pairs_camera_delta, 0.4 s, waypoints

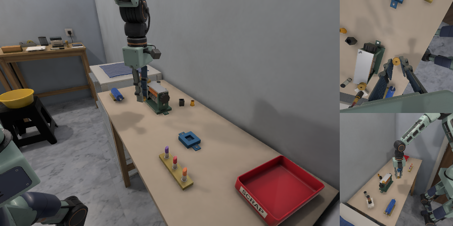R -108 -71 629, -1 84 54, -39 50 -78, 24. Base. Camera 388, 1 -84 -54

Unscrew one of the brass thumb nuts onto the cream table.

position x=-3 y=+58 z=+36 rotation rx=-0.4 ry=+33.5 rz=+21.5 grip=-15 | base forward=+0 left=+0 turn_left=+0.0
